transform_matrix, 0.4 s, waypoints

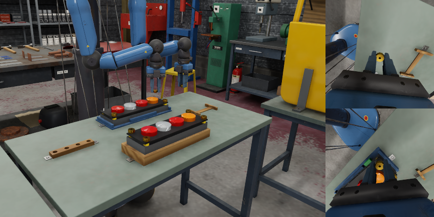R 337 41 92, 0 0 -100, 71 71 0, 24. L 397 218 94, 1 1 -100, 99 -10 1, 22. Base. Camera 1170 -1112 525, -52 77 -35, 82 57 3
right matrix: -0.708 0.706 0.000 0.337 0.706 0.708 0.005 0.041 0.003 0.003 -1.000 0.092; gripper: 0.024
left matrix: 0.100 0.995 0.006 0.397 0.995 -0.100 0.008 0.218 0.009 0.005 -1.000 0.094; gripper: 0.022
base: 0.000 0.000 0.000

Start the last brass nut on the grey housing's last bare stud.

right matrix: -0.939 0.344 -0.003 0.307 0.344 0.939 -0.004 -0.103 0.001 -0.004 -1.000 0.108; gripper: 0.014
left matrix: -0.329 0.944 0.004 0.359 0.944 0.329 -0.004 0.096 -0.005 0.002 -1.000 0.110; gripper: 0.016
